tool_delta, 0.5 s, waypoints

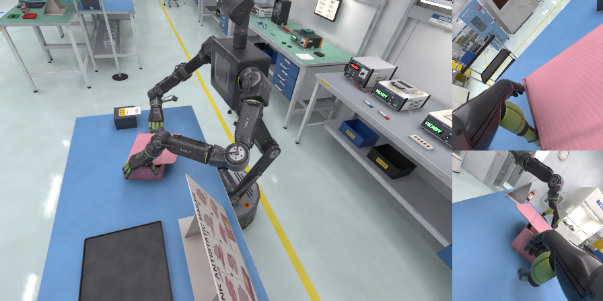R -286 813 991, 7 94 -34, 18 -35 -92, 39, tips 15 19 124, 21 75 125, 4 73 125, -13 74 122, -27 77 109. L -306 791 692, 0 100 -1, 100 0 8, 96, tips 12 11 123, 21 -106 124, 4 -106 125, -13 -106 122, -28 -103 103. Base. Camera 855, 5 67 74, 100 -8 0

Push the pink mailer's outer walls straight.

R453477491501508478503t500500500m500505501r500502500 L523511500500500476500t509502500i501499500m500501500r500500500l500499499 B500500500
